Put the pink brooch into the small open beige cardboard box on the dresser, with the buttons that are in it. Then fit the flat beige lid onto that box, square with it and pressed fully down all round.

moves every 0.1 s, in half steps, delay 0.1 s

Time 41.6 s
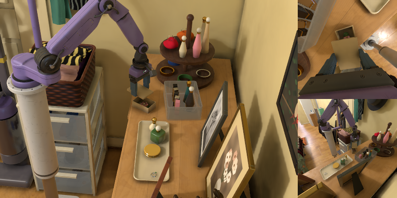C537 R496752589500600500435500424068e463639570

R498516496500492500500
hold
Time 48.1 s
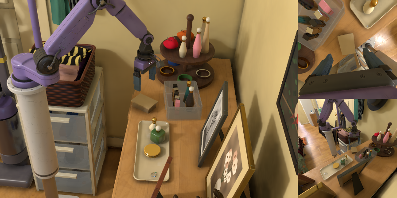C537 R501736583500600500441500419094e459631563

hold
hold
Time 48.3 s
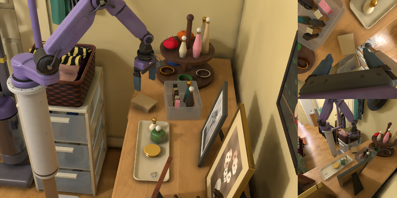C537 R501736583500600500441500419094e459631563

done
